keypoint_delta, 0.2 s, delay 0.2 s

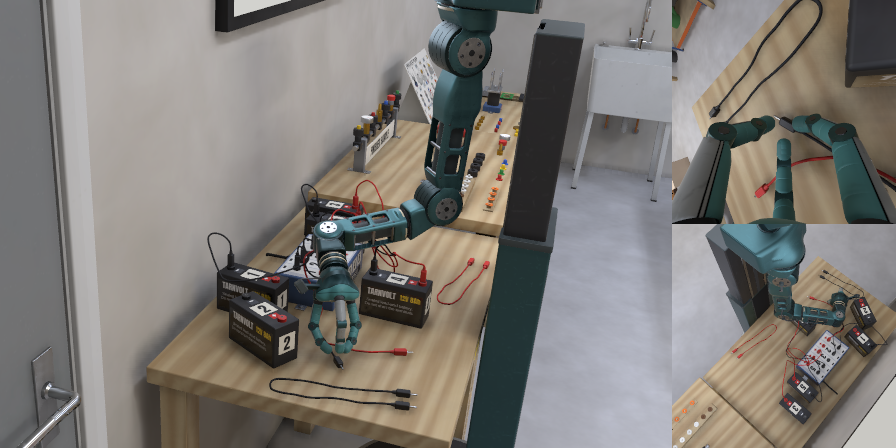R 58 849 1360, 9 84 -54, -14 55 83, 25, tips 0 -21 153, 18 10 152, -18 10 153. Base. Camera 888, 3 39 92, 100 -6 0

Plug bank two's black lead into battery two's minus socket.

R501523493499503504500498497i500500500m500500500 B500500500
